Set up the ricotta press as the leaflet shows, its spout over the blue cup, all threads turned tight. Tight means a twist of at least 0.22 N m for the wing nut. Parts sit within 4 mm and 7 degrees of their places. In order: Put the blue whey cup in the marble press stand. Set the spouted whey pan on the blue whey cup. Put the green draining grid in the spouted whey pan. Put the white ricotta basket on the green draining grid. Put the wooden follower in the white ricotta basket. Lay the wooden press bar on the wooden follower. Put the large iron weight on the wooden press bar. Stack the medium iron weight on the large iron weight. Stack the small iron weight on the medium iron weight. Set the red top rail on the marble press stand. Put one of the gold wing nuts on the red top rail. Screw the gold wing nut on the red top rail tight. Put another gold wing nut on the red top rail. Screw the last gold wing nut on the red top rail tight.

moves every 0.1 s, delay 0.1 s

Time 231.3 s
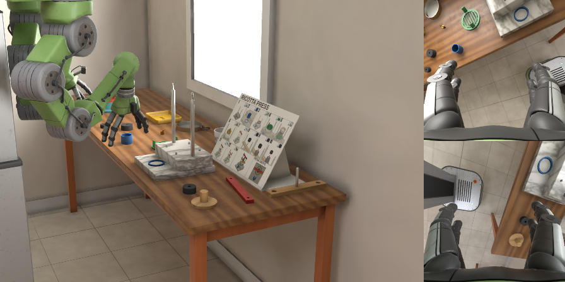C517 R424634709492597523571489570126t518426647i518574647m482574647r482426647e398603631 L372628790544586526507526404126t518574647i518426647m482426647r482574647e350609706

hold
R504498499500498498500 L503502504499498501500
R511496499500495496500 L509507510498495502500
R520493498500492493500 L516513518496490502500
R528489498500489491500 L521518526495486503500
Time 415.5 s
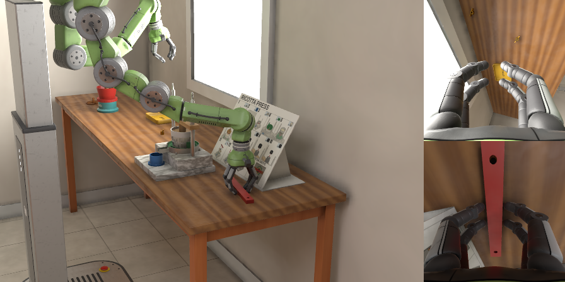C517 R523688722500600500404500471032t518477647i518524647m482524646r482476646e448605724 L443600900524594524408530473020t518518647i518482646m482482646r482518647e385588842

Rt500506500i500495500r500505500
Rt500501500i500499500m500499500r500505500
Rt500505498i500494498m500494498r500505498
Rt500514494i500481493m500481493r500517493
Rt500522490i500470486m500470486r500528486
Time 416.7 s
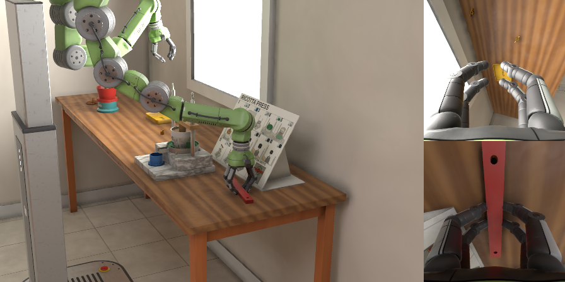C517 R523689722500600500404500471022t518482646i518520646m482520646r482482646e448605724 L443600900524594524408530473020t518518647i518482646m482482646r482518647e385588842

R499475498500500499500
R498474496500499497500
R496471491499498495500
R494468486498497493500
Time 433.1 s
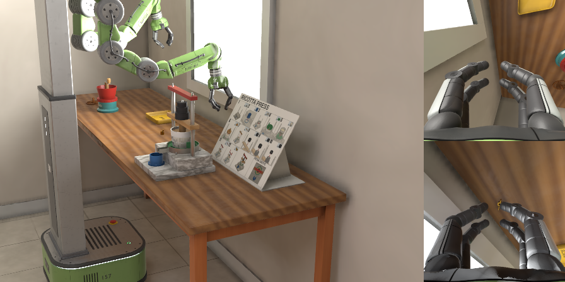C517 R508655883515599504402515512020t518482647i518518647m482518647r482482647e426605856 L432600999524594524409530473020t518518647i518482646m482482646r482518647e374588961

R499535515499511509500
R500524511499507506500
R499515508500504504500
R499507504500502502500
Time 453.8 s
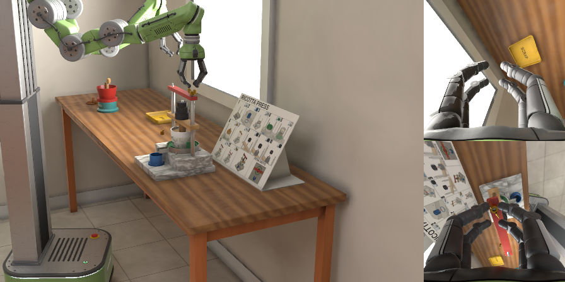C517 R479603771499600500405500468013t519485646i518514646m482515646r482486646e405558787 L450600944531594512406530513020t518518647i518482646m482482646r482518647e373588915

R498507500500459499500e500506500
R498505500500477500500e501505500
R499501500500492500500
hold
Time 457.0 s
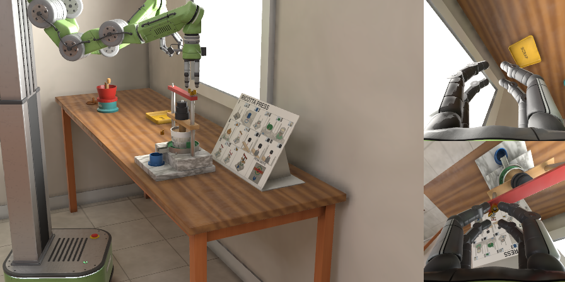C517 R479603771500600500488500599012t519486646i518514646m482514646r482486646e405558787 L450600944531594512406530513020t518518647i518482646m482482646r482518647e373588915

R498500500500438500500e501502500
R498499500500438500500e501500500
R498500501500438500500e502501500
R498499501500438500500e502501500
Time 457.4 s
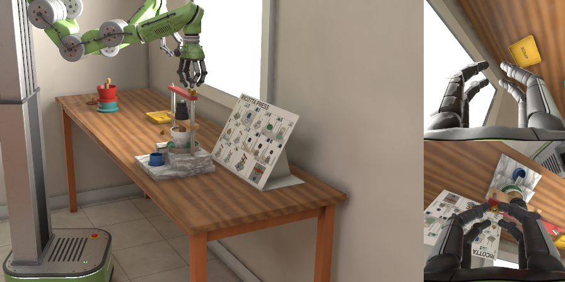C517 R478603771500600500415500553012t519486646i518514646m482514646r482486646e405558787 L450600944531594512406530513020t518518647i518482646m482482646r482518647e373588915

R499499500500438500500e502500500
R499499500500438500500e501499499
R498500500500440500500e501500500
R498503500500449500500e500503500
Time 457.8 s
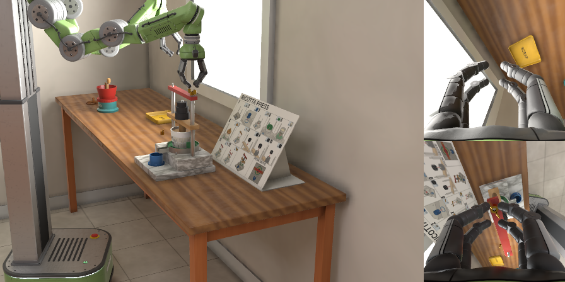C517 R479603771500600500405500468012t519486646i518514646m482514646r482486646e405558787 L450600944531594512406530513020t518518647i518482646m482482646r482518647e373588915

R498508500500461500500
R499512500501482500500
R499513500501504500500
R498509500500529499500
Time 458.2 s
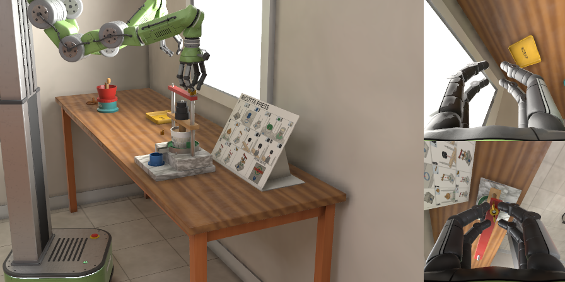C517 R479607771499600500428500431012t519486646i518514646m482514646r482486646e405560787 L450600944531594512406530513020t518518647i518482646m482482646r482518647e373588915

R498504500499548499500
R498501500500558500500
R498500500500559500500
R499500500500559500500
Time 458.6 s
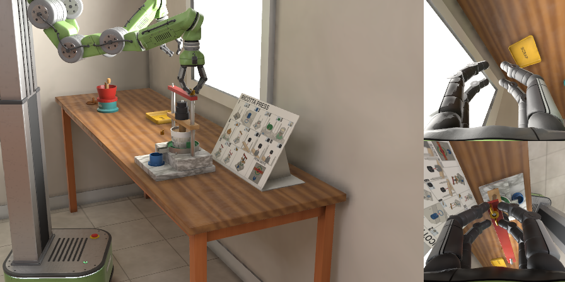C517 R478609771500600500400500492013t519485647i518514646m482515646r482486646e405566787 L450600944531594512406530513020t518518647i518482646m482482646r482518647e373588915

R499500501500559500500m500499500e504505500
R499499501500560500500t499502500e502500500
R498500500500560500500m500498500e502499500
R498500500500559500500
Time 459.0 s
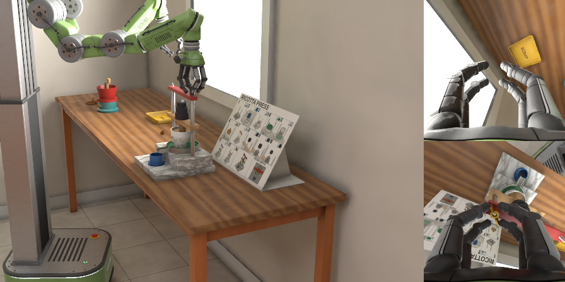C517 R479609771500600500428500569013t518485647i518514646m482516647r482486646e406568787 L450599943532594512406530514020t518518647i518482646m482482646r482518647e373588915

R499499500500559500500m500497500e503501500
R499499501500559500500e503498500
R499499500500559500500e502498500
R498500500500560500500m500497499e502500500
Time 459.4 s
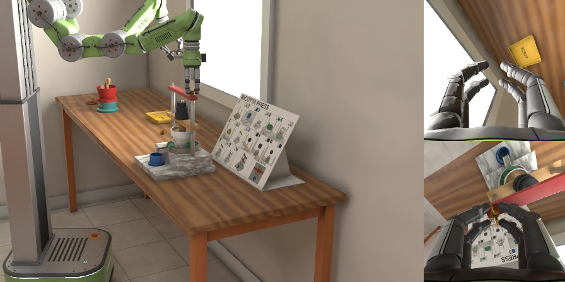C517 R479609771500600500504500600012t518486647i518514646m482515647r482486646e406569787 L450600944531594512406530514020t518518647i518482646m482482646r482518647e373588915

R498499500500560500500t501501500m500497499e502500500
R498499500500559500500e502500500
R499498500500553500500e502498500
R499493500500527500500t500501499
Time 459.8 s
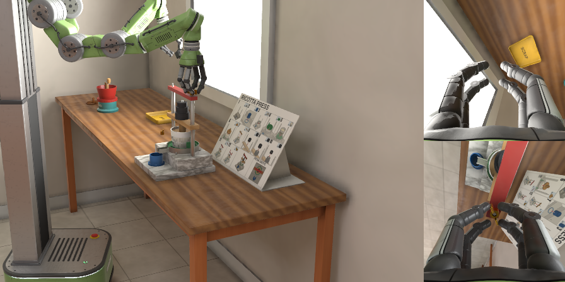C517 R479609771500600500578500563012t519486647i518514646m482515647r482486646e406569787 L450600944531594512406530513020t518518647i518482646m482482646r482518647e373588915

R498486500500496499500m500497498
R498484500500468499500
R498487500500452500500m500499499
R498492500500443500500t500499500m500502500
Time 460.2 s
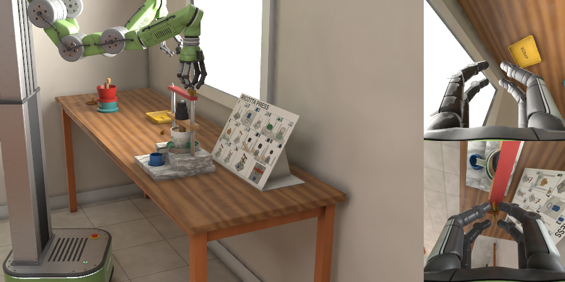C517 R479604771500600500568500573011t519487646i518514646m482512645r482486646e406565787 L450600944531594512406530514020t518518647i518482646m482482646r482518647e373588915

R498496500500440500500m500502501
R499499500500438500500m500502501
R499499500500438500500e502494500
R498499500500438500500e503500500
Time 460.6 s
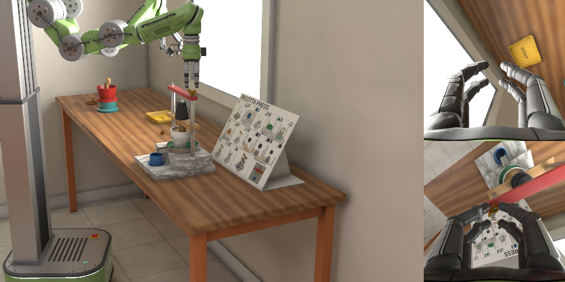C517 R479603771500600500488500599012t519486646i518514646m482514646r482486646e405559787 L450600944531594512406530513020t518518647i518482646m482482646r482518647e373588915

R498499500500438500500e502501500
R499499500500438500500e502500500
R499499500500439500500
R498499501500438500500e500498500
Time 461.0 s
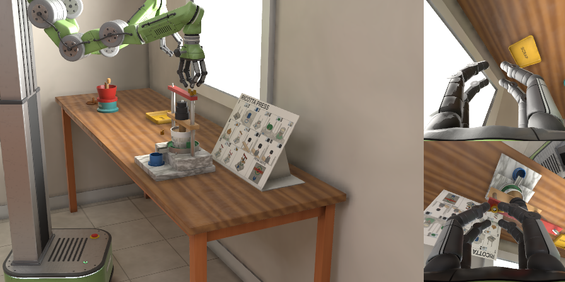C517 R479603771500600500415500553012t519486646i518514646m482514646r482486646e405559787 L450600944532594512406530513020t518518647i518482646m482482646r482518647e373588915

R498499501500438499500e500501500
R498500500500438499500e501503500
R498500500500440500500e502502500
R498504500500448500500
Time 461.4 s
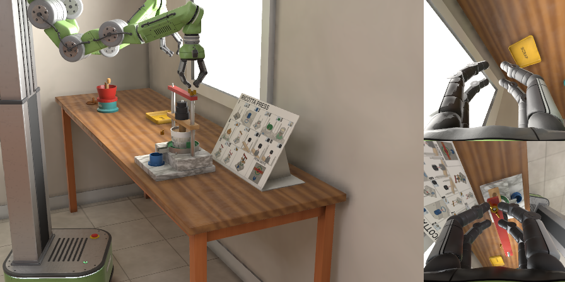C517 R479603771500600500405500468012t519486646i518514646m482514646r482486646e405558787 L450600944531594512406530513020t518518647i518482646m482482646r482518647e373588915

R499507500500460500500e502505500 Le502499500
R499505500500477500500
hold
hold
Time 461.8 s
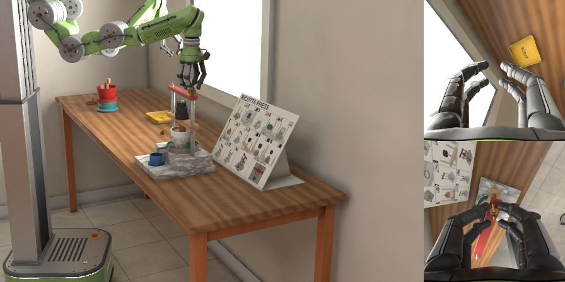C517 R479605771500600500431500427012t519486646i518514646m482514646r482486646e405560787 L450600944531594512406530514020t518518647i518482646m482482646r482518647e373588915

hold
R498506500500505500500
R498511500500513500500
R498510500500531500500
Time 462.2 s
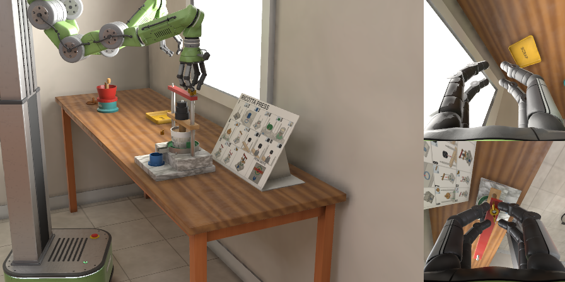C517 R478607771499600500428500431012t519486646i518514646m482514646r482486646e405561787 L450600944531594512406530513020t518518647i518482646m482482646r482518647e373588915

R499505500500548500500
R499502500500557500500
R498500500500559500500t500501500
R498499500500559500500e502507500
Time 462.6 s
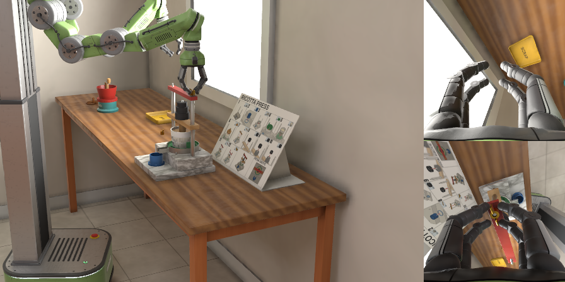C517 R479609771500600500400500491013t518485646i518514646m482516647r482486646e406566787 L450600944531594512406530513020t518518647i518482646m482482646r482518647e373588915

R498500500500559500500
R498500500500559500500m500498499e502501501
R499499500500560500500
R499499501500559500500e503499501
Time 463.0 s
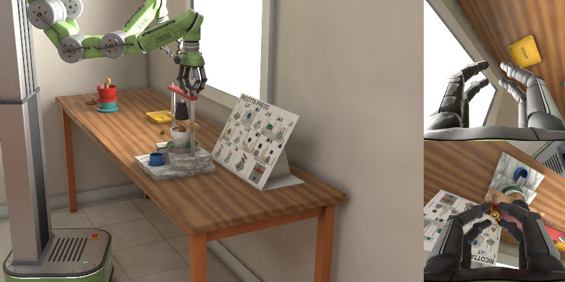C517 R478609771500600500428500569013t519485647i518514646m482516647r482486646e406569787 L450600944531594512406530514020t518518647i518482646m482482646r482518647e373588915

R499499501500559500500m500497499e501497501 Le501501500
R499499500500559500500t500501500m500497500
R498499500500559500500t500502500
R499499500500559500500m500497499
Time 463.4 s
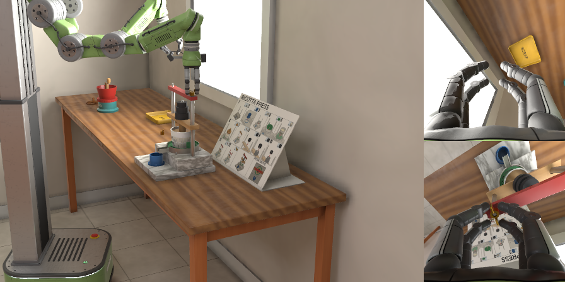C517 R479609771500600500504500600013t519485647i518514646m482516647r482486646e406569787 L450600944531594512406530514020t518518647i518482646m482482646r482518647e373588915

R499500500500559500500m500496499
R498500500500559500500
R498498500500554500500
R498492500500527500500
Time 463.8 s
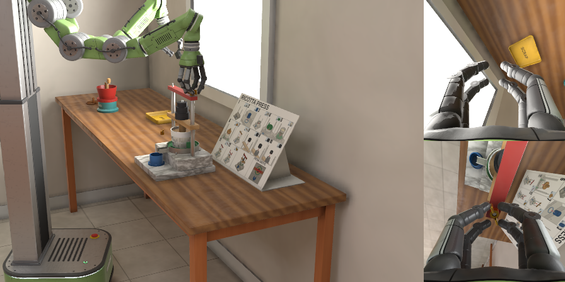C517 R479609771500600500578500563012t519486647i518514646m482514647r482486646e407573787 L450600944531594512406530513020t518518647i518482646m482482646r482518647e373588915

R498486500500495500500
R498484500500468500500
R498486500500451500500t500500499m500500499
R498492501500443500500t500499500m500502500
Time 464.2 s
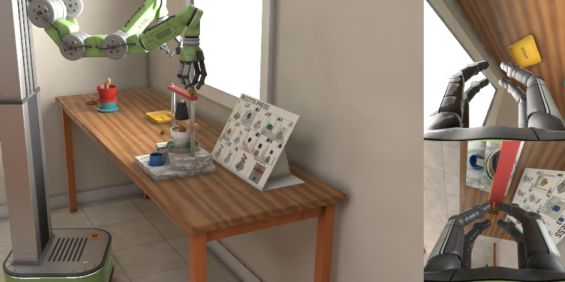C517 R479605771500600500568500573011t519487647i518514646m482512646r482486646e408570787 L450600944531594512406530513020t518518647i518482646m482482646r482518647e373588915

R498497500500440500500
R498499500500438500500
R499499500500438500500
R499499500500439500500
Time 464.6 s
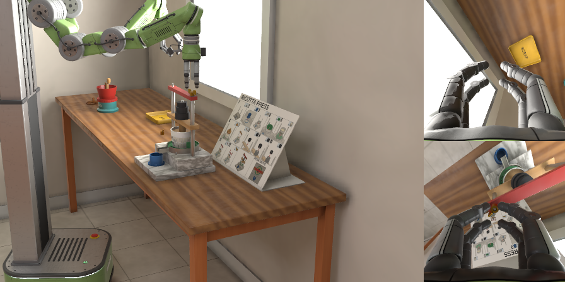C517 R478603771500600500488500599012t519486647i518514646m482514646r482486646e406565787 L450600944531594512406530513020t518518647i518482646m482482646r482518647e373588915

R498499500500438500500
R498498500500438500500
R498499501500438500500e501493501
R499499501500439499500
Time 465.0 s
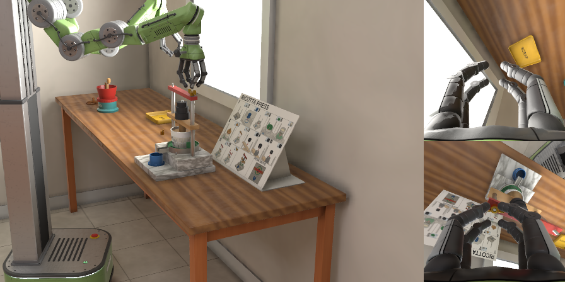C517 R478603771500600500415500553012t519486647i518514646m482514646r482486646e405559787 L450600944531594512406530513020t518518647i518482646m482482646r482518647e373588915

R499499500500438500500e501500500
R498498500500438500500e502501500
R498500500500440500500e502503500
R498504500500449500500
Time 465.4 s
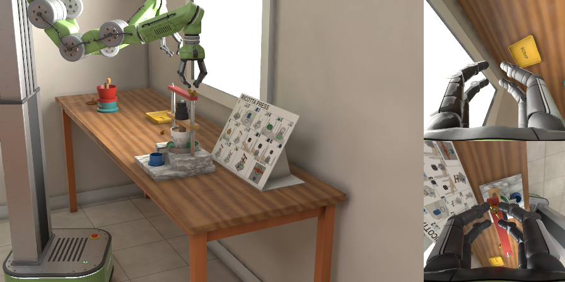C517 R479603771500600500405500468012t519486647i518514646m482514646r482486646e405559787 L450600944531594512406530513020t518518647i518482646m482482646r482518647e373588915

R498508500500461500500
R499511500500482500500
R499513501500504500500
R499510500500529499500
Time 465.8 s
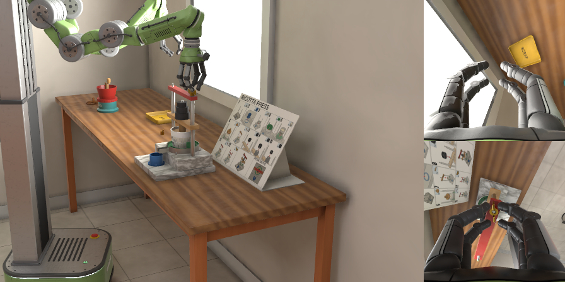C517 R479607771499600500428499431012t519486647i518514646m482514646r482486646e405559787 L450600944531594512406530513020t518518647i518482646m482482646r482518647e373588915

R498505500500548499500
R498501500500558500500
R498500500500559500500
R498499500500559500500
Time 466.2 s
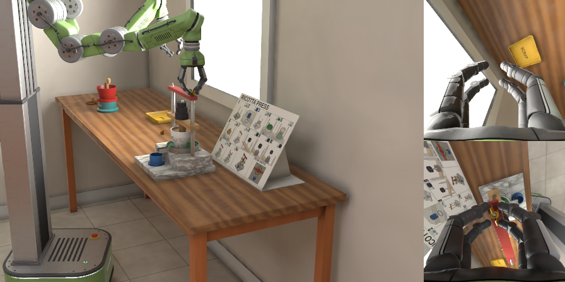C517 R479609771500600500400500492013t519485647i518514646m482515647r482486646e405565787 L450600944531594512406530513020t518518647i518482646m482482646r482518647e373588915

R498500500500559500500m500499500
R499499500500560500500e504504500
R499499500500560500500e503500500
R499499501500559500500t500502499m500498500e502498500
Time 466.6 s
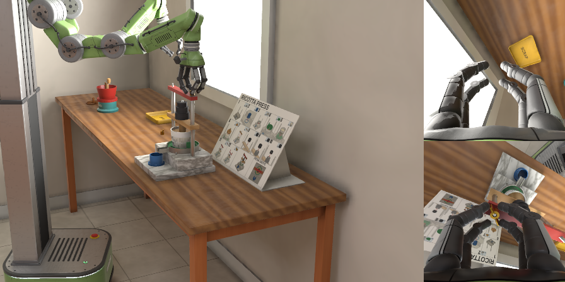C517 R479609771500600500428500570013t519485647i518514646m482516647r482486646e406569787 L450599944531594512406530514020t518518647i518482646m482482646r482518647e373588915

R498500501500559500500e502499500
R499499500500559500500m500497499e501500500
R499499500500559500500m500497499e503500500
R499499500500559500500m500497499e502499500
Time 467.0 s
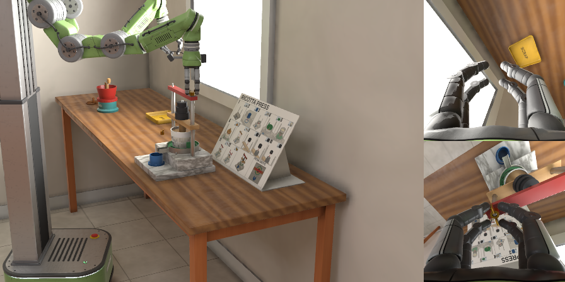C517 R479609771500600500504500600013t519485646i518514646m482516647r482486646e406569787 L450600944531594512406530513020t518518647i518482646m482482646r482518647e373588915

R498499500500560500500e502499500
R498500500500560500500m500497499e502500500
R498498500500554500500m500497499e502499500
R498492500500527500500
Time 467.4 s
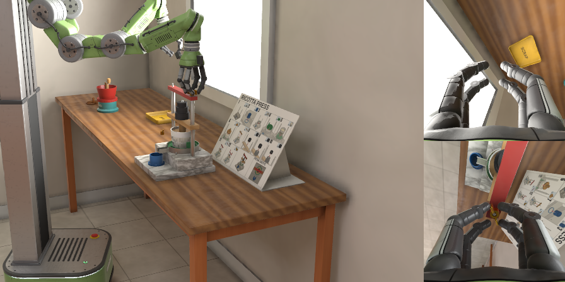C517 R479609771500600500578500563012t519486646i518514646m482515647r482486646e406569787 L450600944531594512406530513020t518518647i518482646m482482646r482518647e373588915

R499486500500496500500m500497499
R499484500500468500500
R498487500500451500500
R498492500500442500500t500499500m500501500
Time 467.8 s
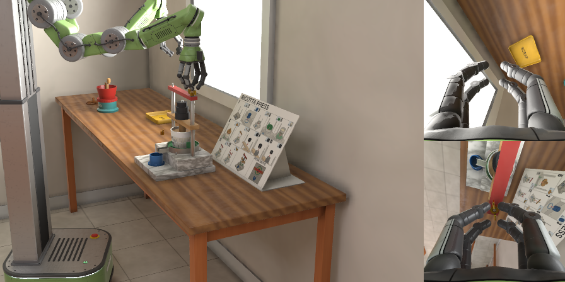C517 R479605771500600500568500573012t519486646i518514646m482513646r482486646e406565787 L450600944531594512406530513020t518518647i518482646m482482646r482518647e373588915

R498496500500440500500
R498499500500439500500
R499499500500438500500m500501500e500495500
R499499500500438500500e501499500
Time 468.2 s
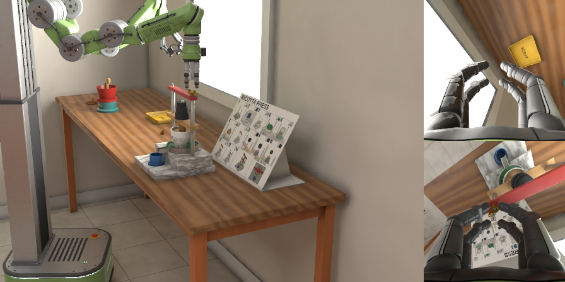C517 R478603771500600500488500599013t519485646i518514646m482514646r482486646e405559787 L450600944531594512406530513020t518518647i518482646m482482646r482518647e373588915

R499499500500438500500e502501500
R498499501500438500500e501501500
R498500501500438500500e501500500
R498499500501439500500e501500500
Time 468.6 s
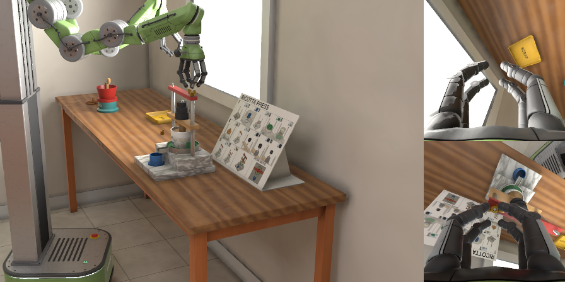C517 R479603771500600500415500553013t519485646i518514646m482514646r482486646e405559787 L450600944531594512406530513020t518518647i518482646m482482646r482518647e373588915

R498499500501438500500e502500499
R498499500500438499500e501500500
R499500500500440499500e501501500
R499504500500449500500
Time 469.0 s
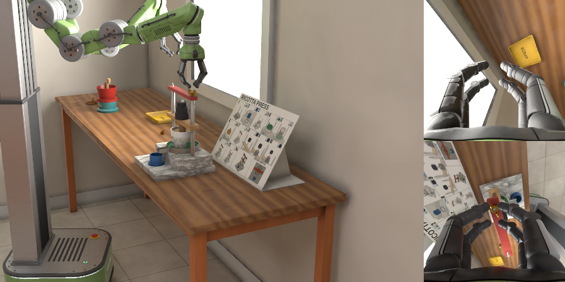C517 R478603771500600500405500468013t519485646i518514646m482514646r482486646e405559787 L450600944531594512406530514020t518518647i518482646m482482646r482518647e373588915

R498507500500460500500e501502500
R498505500500477500500e501503500
R498502500500491500500
hold
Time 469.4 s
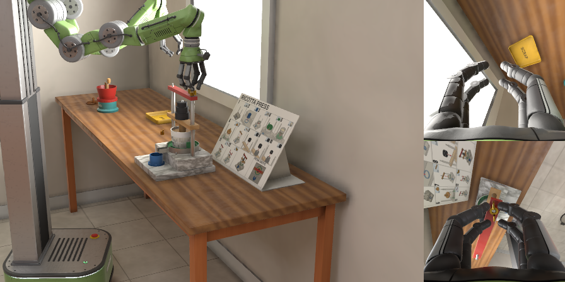C517 R478606771499600500431500428013t519485646i518514646m482514646r482486646e405560787 L450600944531594512405530513020t518518647i518482646m482482646r482518647e373588915

hold
R498505500500505500500
R499511500500513500500
R499510500500531500500
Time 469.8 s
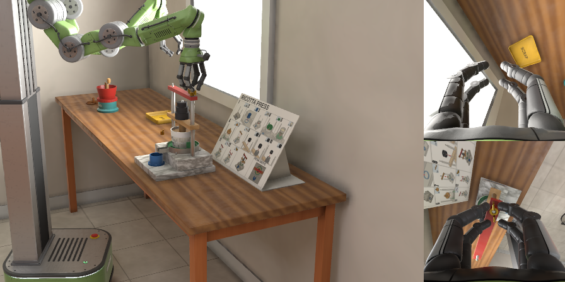C517 R478607771499600500428500430013t519485646i518514646m482514646r482486646e405560787 L450600944531594512406530513020t518518647i518482646m482482646r482518647e373588915

R499505500500549500500
R498501500500557499500
R498500501499559500500
R498500501500559500500m500499500
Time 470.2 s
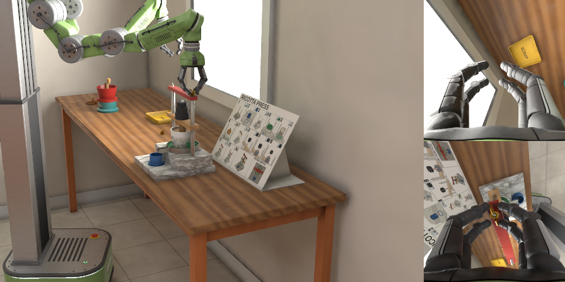C517 R479609771500600500400500491013t519485646i518514646m482515646r482486646e405566787 L450600944531594512406530513020t518518647i518482646m482482646r482518647e373588915

R499499501500559500500t500501500e503505500
R499500500500559500500e501500500
R499499500500559500500t500502500m500498500e502498500
R498500500500559500500e502500500
